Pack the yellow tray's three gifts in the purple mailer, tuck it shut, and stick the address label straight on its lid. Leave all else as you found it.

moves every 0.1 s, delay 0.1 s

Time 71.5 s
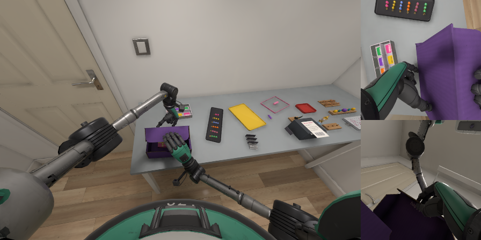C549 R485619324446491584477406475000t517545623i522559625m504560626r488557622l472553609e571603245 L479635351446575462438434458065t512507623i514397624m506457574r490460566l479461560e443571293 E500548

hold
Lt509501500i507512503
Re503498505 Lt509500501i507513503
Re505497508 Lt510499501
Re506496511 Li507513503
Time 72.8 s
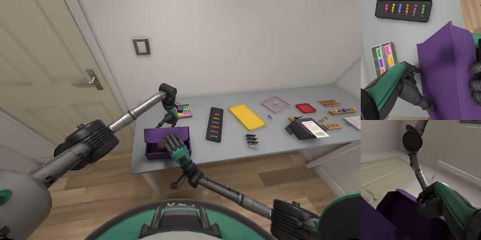C549 R485622323450496586479404483010t516539624i522562625m504566627r488565623l472556610e573602245 L478634350446577465436436458066t517510624i518401626m506457574r490460566l479461560e441573292 E500548

R500510498486502503500t499479499i499515500m500509497r500512498l502522498 L501501495501499498500t505497501i503507502
R499509496485502503500t499477499i499514500m500511497r500507497l501516500 L501501495502499497500
R499507495485503503500t499488501i500507501m500509498r500506497l501509499 L501502496502498497500t499497501i498503501
R500506494485503503500t500497501i500501501m500506499 L500502496502498498500t497491502i497506501m500500498r500499498l500500498
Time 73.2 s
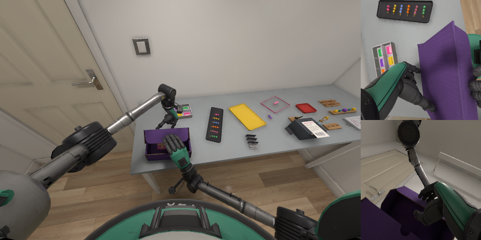C549 R485625321452508587482402499043t515520623i521577625m504578625r488580622l473577609e573603240 L478635349448578466435438456066t519511624i519403627m506457574r490460566l479461560e438574290 E500548

R500507494484503503500t500502501i500498500m499503500r500498499l500501500 L500503497502498499500t498484504i498512502m500500497r500500497
R500508494482504503500m499500500r500497499 L500504497503498498500t499482504i499514502m500500497l501500497
R500508495480505503500m499497501 L500504497503498498500t501489502i500508501m500500497r500500497
R500508495478505504500m500496501r499493500 L499504497503498498500t502497501i501502500m500500497r500500497l501499498
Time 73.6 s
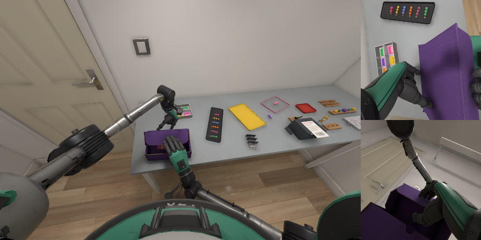C549 R485628318455524586487403520049t515516624i521577625m504584624r488587620l473580609e574604232 L479635349451581467435441452054t513502626i515409628m506457571r490460563l479461557e436576289 E500548

R499508496478505504500m500496501r499491501 L498505497502498498500t502501500i501499500m500500497r500500497l500500498
R499507496480505503500m500496501r498491501 L498505496502498499500t503502500i501497500m500500497r500500497l500500498
R499505497482504502500m500496501r498492501 L498505496503498499500t503502500m500500497l500500498
R499505498485503501500r499492501 L498505496503498498500i501497500m500500497r500499498l500499498
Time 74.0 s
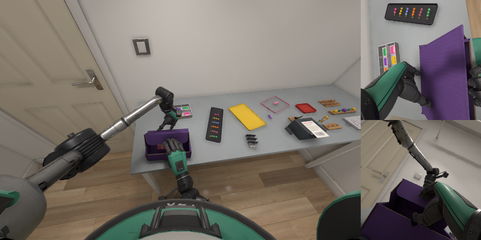C549 R485631316460545580494412546047t515517624i521577625m504580625r488580620l473579609e571604220 L479636348453583469435444448053t512501626i514409628m506457568r490460560l479460555e433577287 E500548

R500505498488502500500r499494501 L499504496503498498500t503502500m500499498
R500506498491501500500r500497502 L499504496503498498500t503502500l500499499
R500508498493501500500m500501500r500503501 L498504496504498498500t503502500i501501500r499498499
R500509498r501505500 L498505496504498498500m500500501
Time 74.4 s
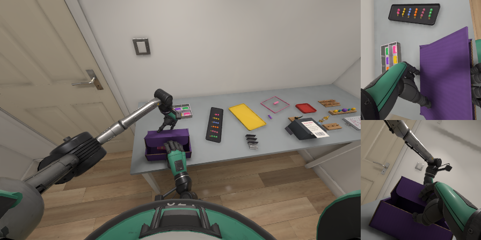C549 R485633314462557573496420560045t515517624i521577625m504576625r487572621l473579609e567603212 L479637348456585472435448444055t512502626i515407627m506456565r490459558l479459553e430579285 E500548

R500510498m500502500 L498505496504498497500t503502500r500499500
R500512498r500504500 L498505495504498497500
R499514498m500502500r500504500e506501511 L498505495505498497500
R499515498e508502516 L498505495505498497500
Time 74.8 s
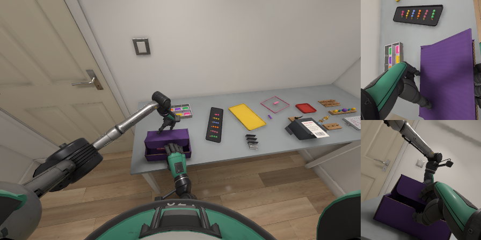C549 R485638312462560571497423564045t515517624i521577625m504576625r488576621l473579609e566603211 L479637347459588477435454439056t512504625i515410628m506456565r490458558l478459553e428582282 E500548

R500515499m500502501e509502517 L498506495506499497500
R500511500r500501501e505501512 L498506495505499497500
Rm499502501r500499501e502500505 L498505496504499497500
Lt503501500i501497499m500500501r500500501l500500501
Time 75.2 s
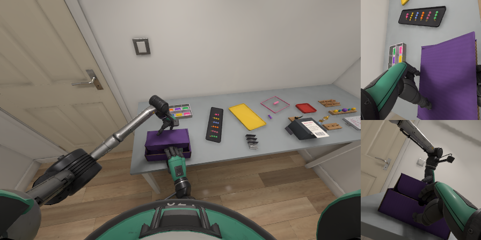C549 R485643311462560571497423563045t515517624i521577625m505576625r488579621l473579609e569604217 L479638346463591483435462434056t512504625i514410628m506456565r490458558l478459553e427588276 E500548

L498505497
hold
Rm499504501
Rr500500499
Rm499505501 Lm500500501l501501501
Lt503501500r500501501
Li501496499
hold
R500501502m499506500 L498505497501500499500t503502500i501494499m500500502r500500501l500500501
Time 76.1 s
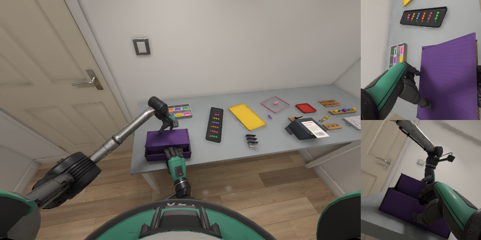C549 R484643311462560571497423564044t515517624i521577625m504575625r488578621l473579609e569604217 L479638346464592484435463433056t512504625i514410628m506456567r490459560l479460554e426588275 E500548

R500502502 L498506496502500498500t503504499i501491498m500501504r500500503l500501502
R500503503 L498506496503500498500t503505499i501489497m500500506r500500504l501502503
R500503503e503500507 L498506497503500498500t504505499i500491498m500500505l501502503
Rm499505501e503500507 Lt505505499i500491497m500500503l500500502
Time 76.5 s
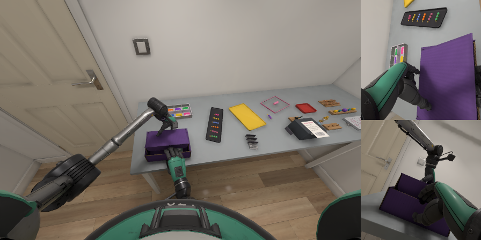C549 R484644311462560570497423564045t515517624i521577625m504577625r488578621l473579609e569604218 L479639346465593486435466433061t511506624i515404626m506457571r490459562l479461556e426590273 E500548

L498505498t507504500i500493498r500500502
Lt508503500i500498500l500499501
Lt509502500
Rm500503501 Lt510502500i500502501r500501501l500500501
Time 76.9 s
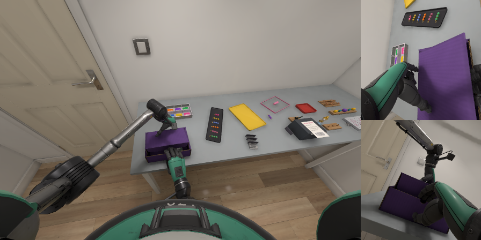C549 R484645311462560571497423564046t515517624i521577625m504578625r488578621l473579609e570604219 L478639346466593488434467432069t510510623i515394624m506456574r490459565l479461559e425590272 E500548

L499503498500499499500t506495502i500505502
Rm500502500 Lt504487503i500511503m500500497r500500498l500499498
Li500513503r500500497l501500497
R500499501499499500500 Lt504490503i501508502l501500498
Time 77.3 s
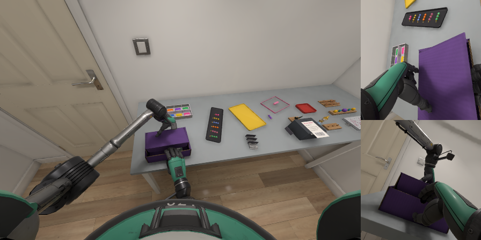C549 R485645311462560571497423564045t515517624i521577625m504578626r488578621l473579609e570604219 L478639346466593488434467432066t511509624i514399625m506456574r490460566l478461559e425590272 E500548

R498495496499494500500 L498504497502503499500t504493502i501504501l501500500
R496489489500489500500 L496505496503505498500t504499501i501498500m500500502r500500502l500500502
R497485484500490500500 L496505496504504497500t504502500i501494499m500500503
R500485483m500503501 L497506496505502496500t503502499i501493498l500500502
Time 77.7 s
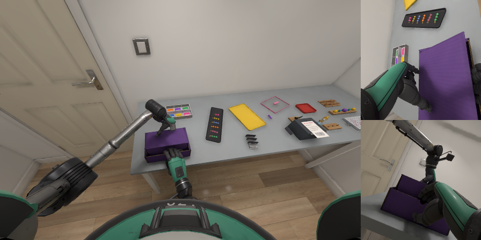C549 R484643309457560567492423564045t515517624i521577625m504577625r488578621l473579609e574603219 L478639346466594491432469434065t512509624i514402626m506457572r491460564l479461558e424590271 E500548

R501484488r500501501 L497507497505501496500t503502499i502494498r499500501
R500483496m500498500 L497506497504500497500t503501500i501497499
R498486510 L497505498503500498500
R496493522 L498505499502500498500t503499501
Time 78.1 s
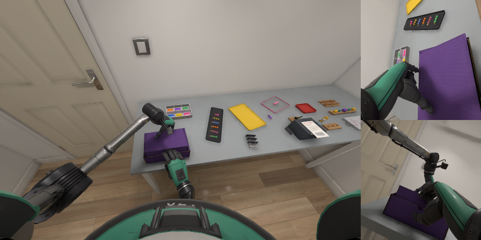C549 R484637304454561565489424564046t515517624i521577625m504579626r488578622l473579609e577601215 L477640345470595497430475433071t514512622i515397624m506456574r490460566l479461559e421592268 E500548

R495505523
R497516518 Lt503498501
R498522510 L498500500501500499500
R499522503e499502516 L499497500
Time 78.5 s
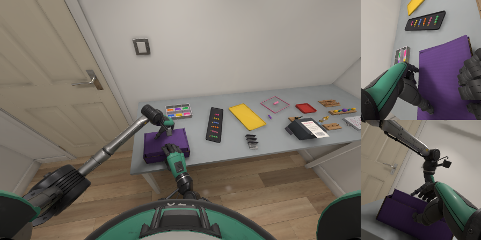C549 R482638312454560565490424564045t515517624i521577625m504578626r488578622l473579609e574603220 L477641345471596498430477433071t515513623i515397625m506456574r490460566l479461559e420592266 E500548

R500518500m500499500e500501511 L499489502
R500513500r499499500 L500484504t499500500i500499499
R500508500 L500482505t498500500
R500505500m501498499r499498499 L500485503
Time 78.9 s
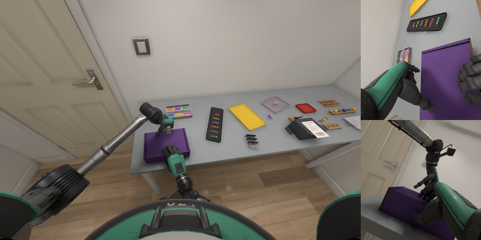C549 R482645313454560566490423563045t515517624i521577625m504578626r488578622l473579609e574604224 L477637346472596499429478433069t517511623i515397625m506456574r490460566l479461559e420591267 E500548

R500505501 L500491502
hold
Rm500496500r500496500 L500499501
R500504500
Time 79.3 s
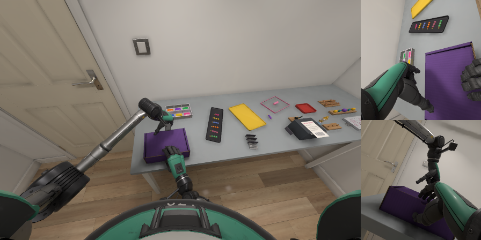C549 R482645313454559566490423562046t515517624i521577625m504579625r487580621l473579609e573604225 L477633347472596499429479433068t515511623i516400625m506456574r490460566l479461559e420591269 E500548

Rm500495500r500495500
hold
Rm500494499r500494500
Rm499494499
hold
Rm499494499r499494500
Rr500493500 L500501501
Rm500493499
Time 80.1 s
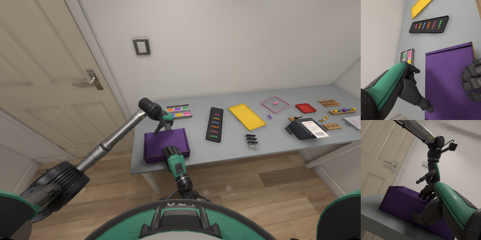C549 R482645313455559566490422562046t515517624i521577625m504578625r487579622l473579609e573604225 L477633347472596499429479433068t515511623i516400625m506456574r490460566l479461559e420590269 E500548

Rm500493499
Rr500493499 L500500501
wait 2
R501495495499500500500r500493499 L494490501501500500500t500495501i500503500
R502484492m499493499 L487482503502502499500t500489501i500508500
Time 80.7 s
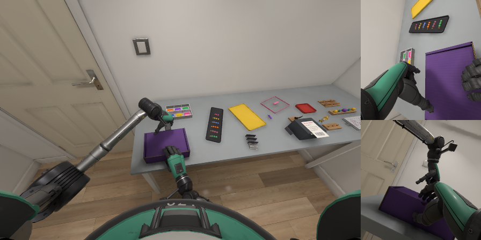C549 R482645313455559567490422562045t515517624i521577625m504577625r487578622l473579609e573604225 L477633347472596499429479433067t515511623i516400626m506456574r490460566l479461559e420590269 E500548

R502468492500500500500 L480481514507509497500t500489501i500508500
R504460497501499500500m500503500r500503500 L476486526513516494500t500489500
R512464512504492501500m501505501r500505501 L474490535517520493500t500490500i500507499
R522473529506485502500m501505501r500505501 L476494538518521492500t500490499i500509499
